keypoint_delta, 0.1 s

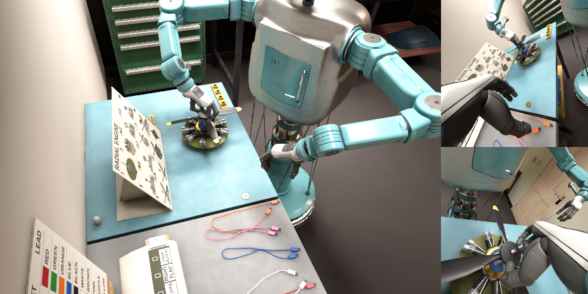R -50 842 975, 2 100 7, 88 1 -48, 26, tips 16 19 107, 16 75 108, 6 45 64. L 197 788 660, 0 100 0, 88 0 -48, 63, tips 15 -8 125, 22 -86 126, 4 -85 125. Base. Camera 962, 1 72 69, 100 -2 0

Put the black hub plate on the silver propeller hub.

R500501500513501494486501508t500504499i501495499m500501499 L500500500504500498496500502t500501500i500500500m500500500 B500500500
